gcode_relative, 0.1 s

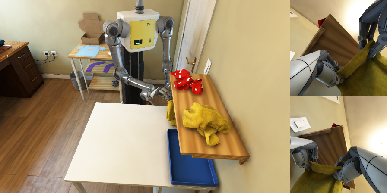R 633 -34 1017, 94 32 -9, 8 3 100, 2, tips 16 37 135, 26 55 136, 7 56 138, -11 53 132. L 680 73 1017, 96 -25 -8, -8 2 -100, 3, tips 16 -36 135, 26 -54 136, 5 -56 137, -11 -53 132. Base. Camera 1241 -557 1697, -67 36 -65, 45 89 4

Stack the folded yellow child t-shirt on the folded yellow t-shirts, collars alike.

T1 G91 G1 X3.9 Y5.3 Z0.4 A0.2 B-0.1 C-0.4 S0.0
T2 G91 G1 X5.1 Y5.9 Z-0.2 A0.0 B0.0 C0.0 S0.0
